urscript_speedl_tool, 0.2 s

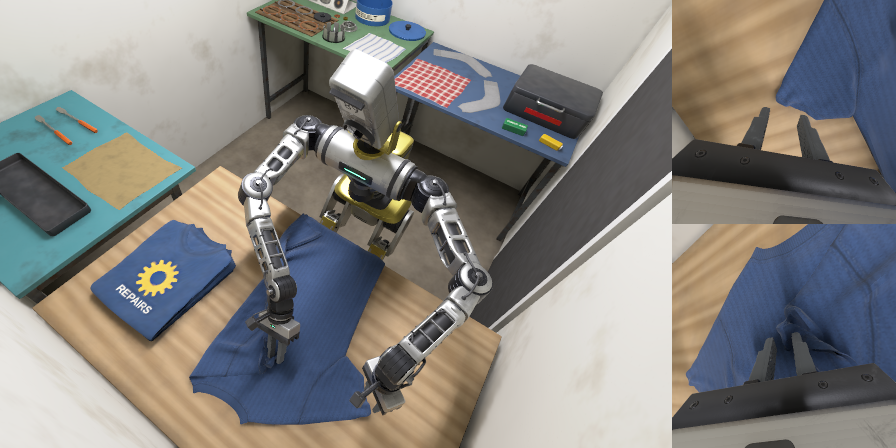R -83 1026 300, -7 82 -58, -79 31 53, 23. L 171 959 182, -8 99 -12, -36 8 93, 40. Base. Camera 1841, 7 80 60, 100 -8 0

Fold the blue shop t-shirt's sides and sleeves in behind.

speedl(in_tool([0.013, -0.033, -0.021, 0.00, 0.00, 0.00]), a=5) # right
rq_move(201) # right
speedl(in_tool([0.000, 0.000, 0.000, 0.00, 0.00, 0.00]), a=5) # left
rq_move(163) # left
set_base([0.000, 0.000, 0.00])
